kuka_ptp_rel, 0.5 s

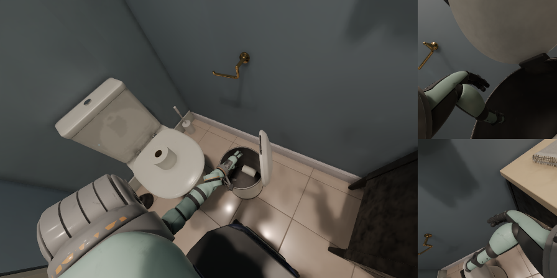R joints 64 74 -23 141 -145 74 -57, 533 -98 858, 21 92 -34, 83 -35 -44, 81, tips 13 -10 103, 18 89 104, 3 90 105. L joints 4 9 3 87 -26 2 34, 475 291 379, 50 1 -87, -87 -1 -50, 62, tips 13 -2 105, 18 -77 105, 4 -77 105. Torso joints 45. Camera 278 58 1100, 25 53 -81, 61 -74 -30

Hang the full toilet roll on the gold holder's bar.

L: PTP_REL {A1 -5.30, A2 0.01, A3 0.49, A4 12.15, A5 5.40, A6 -9.24, A7 4.56}
L: GRIP(60.6)
L: SET_thumb({thumb_x -0.1, thumb_y -0.6, thumb_z 0.0})
L: SET_index({index_x 0.1, index_y 0.6, index_z 0.1})
L: SET_middle({middle_x -0.1, middle_y 0.8, middle_z 0.1})
